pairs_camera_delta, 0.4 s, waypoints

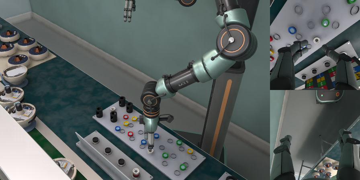R -23 -420 1582, 0 79 61, -23 59 -77, 126, tips 0 -75 146, 12 74 147, -12 74 147. L 57 200 1117, 0 79 61, 2 61 -79, 37, tips 0 28 146, 12 -27 147, -12 -27 147. Base. Camera 893, 1 -79 -61

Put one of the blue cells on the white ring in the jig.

R: position x=+0 y=+0 z=+0 rotation rx=-0.1 ry=-0.1 rz=+0.1 | L: position x=+32 y=-25 z=+73 rotation rx=-0.1 ry=+0.3 rz=+0.1 grip=+1 thumb thumb_x=+0 thumb_y=+0 thumb_z=+0 index index_x=+0 index_y=+0 index_z=+0 middle middle_x=+0 middle_y=+0 middle_z=+0 | base forward=+0 left=+0 turn_left=+0.0
